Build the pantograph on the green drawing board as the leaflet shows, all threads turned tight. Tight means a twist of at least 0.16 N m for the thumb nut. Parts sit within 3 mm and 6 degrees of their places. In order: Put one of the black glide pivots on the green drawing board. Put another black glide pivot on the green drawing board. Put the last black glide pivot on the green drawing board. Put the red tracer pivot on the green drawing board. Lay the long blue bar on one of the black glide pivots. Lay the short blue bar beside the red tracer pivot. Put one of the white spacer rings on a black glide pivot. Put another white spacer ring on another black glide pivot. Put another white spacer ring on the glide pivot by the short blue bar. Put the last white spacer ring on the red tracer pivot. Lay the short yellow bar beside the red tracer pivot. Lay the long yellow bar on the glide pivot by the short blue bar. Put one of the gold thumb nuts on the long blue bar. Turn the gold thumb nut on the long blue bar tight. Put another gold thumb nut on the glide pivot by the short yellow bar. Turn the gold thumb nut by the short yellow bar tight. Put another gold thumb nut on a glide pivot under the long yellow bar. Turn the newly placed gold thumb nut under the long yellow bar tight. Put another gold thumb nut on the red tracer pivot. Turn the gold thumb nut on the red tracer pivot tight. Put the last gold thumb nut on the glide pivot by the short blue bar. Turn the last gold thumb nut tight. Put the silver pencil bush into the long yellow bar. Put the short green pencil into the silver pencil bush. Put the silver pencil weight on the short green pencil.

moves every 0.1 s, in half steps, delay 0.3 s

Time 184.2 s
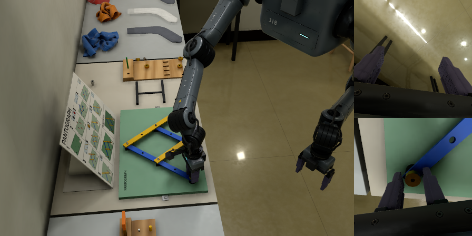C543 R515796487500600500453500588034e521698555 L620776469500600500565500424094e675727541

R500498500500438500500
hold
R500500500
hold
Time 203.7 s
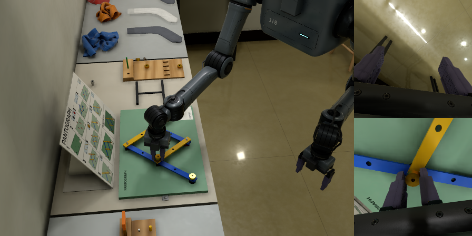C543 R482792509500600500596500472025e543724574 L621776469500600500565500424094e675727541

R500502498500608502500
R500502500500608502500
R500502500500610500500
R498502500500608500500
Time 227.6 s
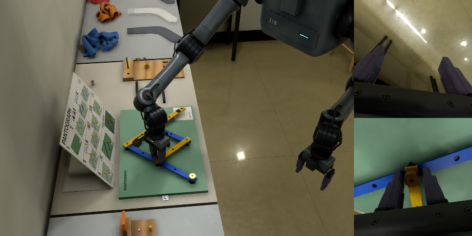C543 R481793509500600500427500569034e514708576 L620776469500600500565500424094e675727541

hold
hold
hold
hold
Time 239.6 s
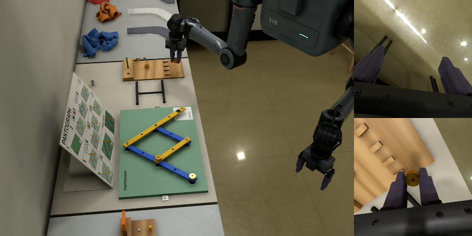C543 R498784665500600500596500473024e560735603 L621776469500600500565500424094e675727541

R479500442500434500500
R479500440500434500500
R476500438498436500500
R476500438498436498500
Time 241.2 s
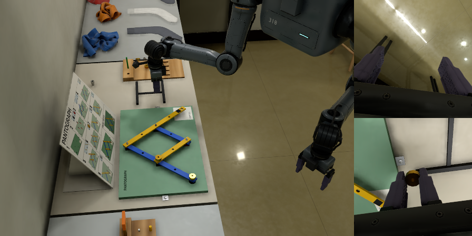C543 R475783604500600500479500598024e555733592 L621776469500600500565500424094e675726541

R462500402498454500500
R464500400498458500500
R461498398498464500500
R462498400498470500500
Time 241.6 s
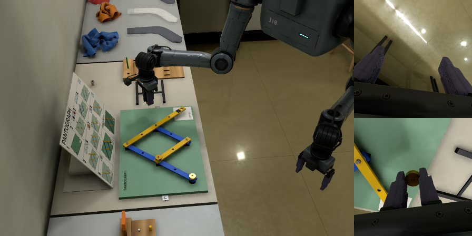C543 R467783582500600500439500579024e547731592 L620776469500600500565500424094e675726541

R462498400498474500500
R464498400498480500500e418452492
R464498402498486500500e417442484
R465498408498490500500e426438471
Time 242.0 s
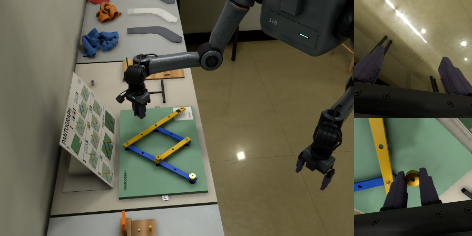C543 R459783560501600500419500558024e532726592 L620776469500600500565500424094e675726541

R471498427e444444469
R479498446498500502500e466458472
R488498471e482476484
R497500490e491488495
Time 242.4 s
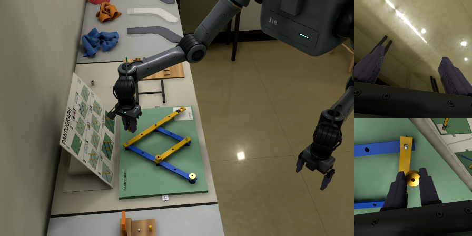C543 R451783538501600501412501547024e514713588 L620776469500600500565500424094e675727541

R500500498500500500500e496496498
hold
hold
hold
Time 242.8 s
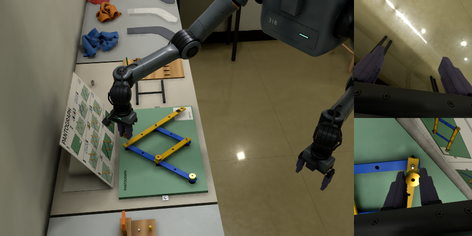C543 R448783531500600500412500547024e509707584 L620776469500600500565500424094e675726541

R500518500
R500536500
R500536500e492488497
R500528498e491486495
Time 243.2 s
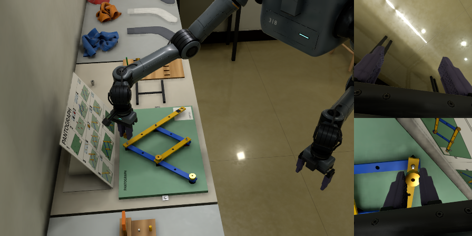C543 R448783531500600500412500547024e509707584 L621776469500600500565500424094e675727541

R498518500e493490495
R500514502e496494497
hold
hold
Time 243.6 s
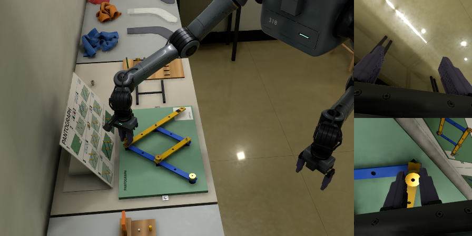C543 R448791531500600500412500547024e508704582 L621776469500600500565500424094e675726541

R500502500500546500500
R500504500500592500500
R500502500500606500500
R502502500500608500500e534536502
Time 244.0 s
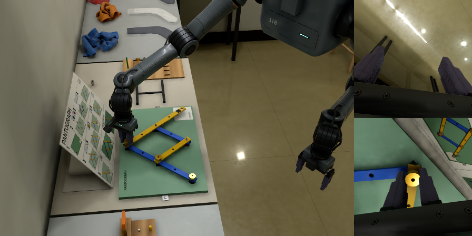C543 R448792531500600500412500547024e507703582 L620776469500600500565500424094e675726541

R500502500500608502500
R500502500500608502500
R500502500500610500500
R500502500500608500500
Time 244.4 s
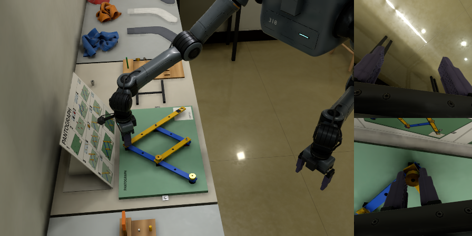C543 R448792531501600500469500595023e512709582 L620776469500600500565500424094e675727541

R500502500500608500500
R500502500500608502500
R500502500500610502500
R500502500500610500500
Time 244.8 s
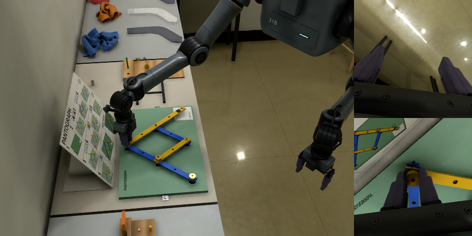C543 R448792531500600500549500587023e518714581 L620776469500600500565500424094e675727541

R500502498500608500500e513496474
R500504498500608502500
R500504498500608502500
R500502500500608500500
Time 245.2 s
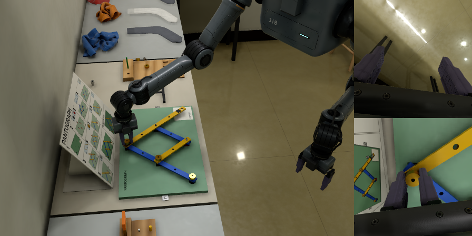C543 R448792531500600500598500521023e522716578 L621776469500600500565500424094e675727541

R500502500498608500500
R500504498500608502500e494472465
R500504498500608502500
R500504500500610500500
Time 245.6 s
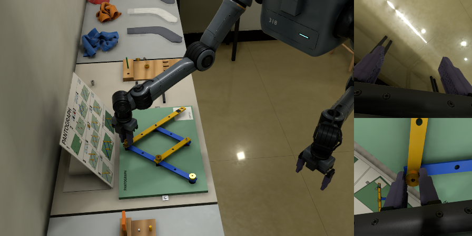C543 R448792531501600501582500442023e523713572 L621776469500600500565500424094e675727541

R500502500500608500500
R500502500500608500500
R500504500500608500500
R500504500500608500500
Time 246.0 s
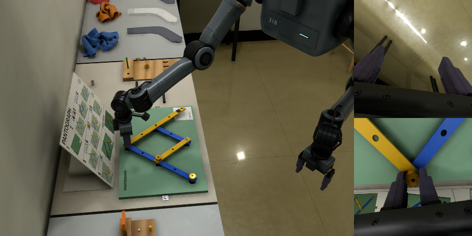C543 R448792531500600500512500401023e521707565 L621776469500600500565500424094e675726541

R500504500500608502500
R500504500500608502500
R500504500500608500500
R500502500500608500500
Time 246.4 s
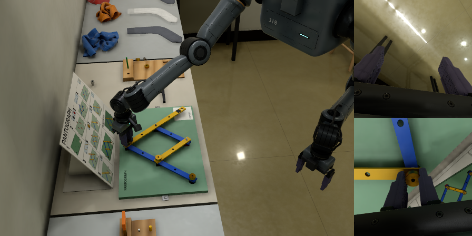C543 R448792531501600500434500425023e517700561 L620776469500600500565500424094e675726541

R500504500500608500500
R500504500500608500500
R500502500500608500500e496496502
R500504500500608500500
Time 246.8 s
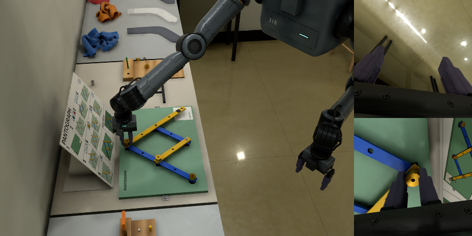C543 R448792531500600500400500498023e513694560 L620776469500600500565500424094e675727541

R500504500500608502500e502502500
R500502500500600502500
R500502500500562502500
hold
